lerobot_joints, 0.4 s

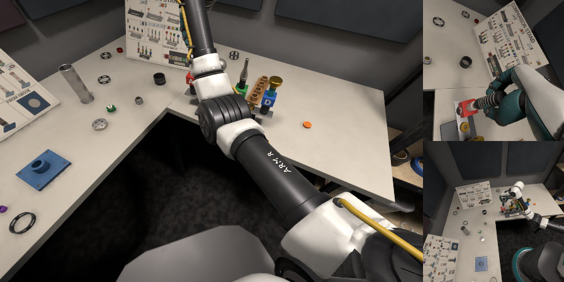R joints 77 -7 68 0 -101 -4, 694 -154 265, 0 0 -100, 98 18 0, 17, tips 15 28 124, 24 59 125, 7 61 124, -10 43 56, -22 41 51. Torso joints 255. Base. Head -18 48. Camera 122 -27 542, 54 -21 -81, -31 -95 3
{"j1.pos": 76.8, "j2.pos": -7.0, "j3.pos": 67.8, "j4.pos": 0.2, "j5.pos": -101.2, "j6.pos": -4.5, "grip.pos": 18, "thumb_x.pos": 14.7, "thumb_y.pos": 28.5, "thumb_z.pos": 123.9, "index_x.pos": 23.7, "index_y.pos": 59.5, "index_z.pos": 125.0, "middle_x.pos": 6.7, "middle_y.pos": 61.3, "middle_z.pos": 124.3, "ring_x.pos": -9.9, "ring_y.pos": 42.8, "ring_z.pos": 55.9, "little_x.pos": -21.8, "little_y.pos": 41.4, "little_z.pos": 50.7, "t1.pos": 255.2, "forward.pos": 0.0, "left.pos": 0.0, "turn_left.pos": 0.0, "pan.pos": -18.0, "tilt.pos": 48.1}

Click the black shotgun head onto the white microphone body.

{"j1.pos": 77.0, "j2.pos": -7.4, "j3.pos": 66.6, "j4.pos": -0.3, "j5.pos": -101.0, "j6.pos": -5.1, "grip.pos": 2, "thumb_x.pos": 16.7, "thumb_y.pos": 47.0, "thumb_z.pos": 118.2, "index_x.pos": 21.7, "index_y.pos": 48.8, "index_z.pos": 121.4, "middle_x.pos": 6.2, "middle_y.pos": 53.3, "middle_z.pos": 120.7, "ring_x.pos": -10.3, "ring_y.pos": 42.4, "ring_z.pos": 55.9, "little_x.pos": -21.1, "little_y.pos": 40.8, "little_z.pos": 51.2, "t1.pos": 255.3, "forward.pos": 0.0, "left.pos": 0.0, "turn_left.pos": 0.0, "pan.pos": -18.0, "tilt.pos": 48.1}
